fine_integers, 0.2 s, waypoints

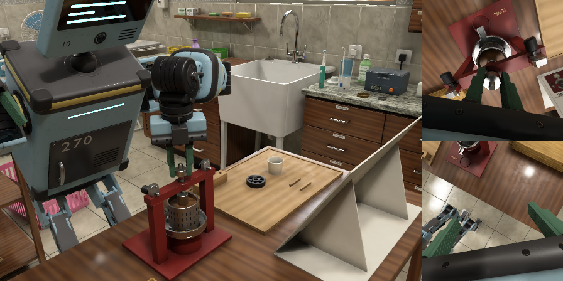R 371 -283 324, 30 31 -90, 70 -71 -1, 110. L 562 -6 207, 0 0 -100, 53 85 0, 25. Base. Camera 1143 -432 577, -69 61 -39, 67 74 -2
37113,-28331,32376,-26915,-10966,-5978,11000,56240,-637,20672,-8712,-30153,-13,2500,0,0,0

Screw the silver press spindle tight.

37117,-28370,32352,-26914,-10965,-5970,11000,56245,-782,20572,-8709,-30143,-1,4007,-14,-17,2
